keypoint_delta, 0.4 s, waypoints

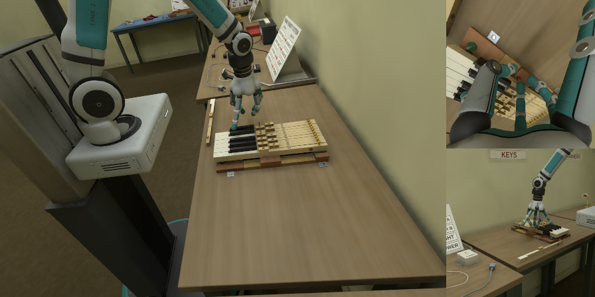R 20 439 768, 3 99 10, 97 0 -23, 27, tips 0 -21 147, 113 -36 129, 12 17 146, -13 18 146, -109 -35 133. Base. Camera 537, -11 61 78, 98 17 0

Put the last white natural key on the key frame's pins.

R472500533484500457482500528t500500499i500500500m500501500r500500500l496499496 B500500500
